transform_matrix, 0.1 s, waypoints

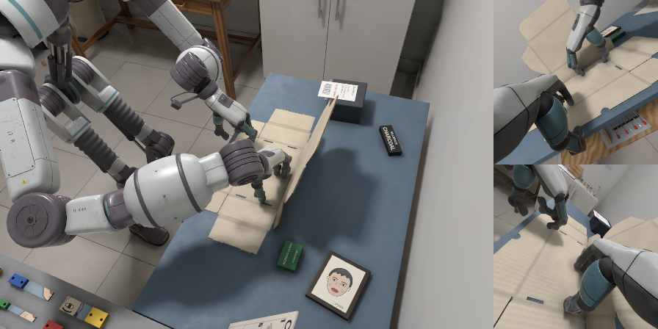R 722 -145 23, 8 -1 -100, 16 99 1, 74, tips 21 11 153, 30 106 155, 6 105 154. L 566 -26 25, 9 0 -100, -100 1 -9, 34, tips 23 -20 139, 24 -95 140, 9 -54 93. Base. Camera 973 -712 881, -31 55 -78, 91 40 -8
right matrix: -0.984 0.162 0.079 0.722 0.162 0.987 -0.006 -0.145 -0.079 0.007 -0.997 0.023; gripper: 0.074; thumb: 0.021 0.011 0.153; index: 0.030 0.106 0.155; middle: 0.006 0.105 0.154
left matrix: -0.006 -0.996 0.091 0.566 -1.000 0.006 0.000 -0.026 -0.001 -0.091 -0.996 0.025; gripper: 0.034; thumb: 0.023 -0.020 0.139; index: 0.024 -0.095 0.140; middle: 0.009 -0.054 0.093
base: 0.000 0.000 0.000

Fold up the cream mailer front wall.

right matrix: -0.984 0.159 0.078 0.722 0.159 0.987 0.000 -0.145 -0.077 0.012 -0.997 0.006; thumb: 0.021 0.010 0.153; index: 0.031 0.105 0.155
left matrix: -0.010 -0.996 0.087 0.569 -1.000 0.010 0.000 -0.025 -0.001 -0.087 -0.996 0.011; middle: 0.009 -0.054 0.092
base: 0.000 0.000 -0.001
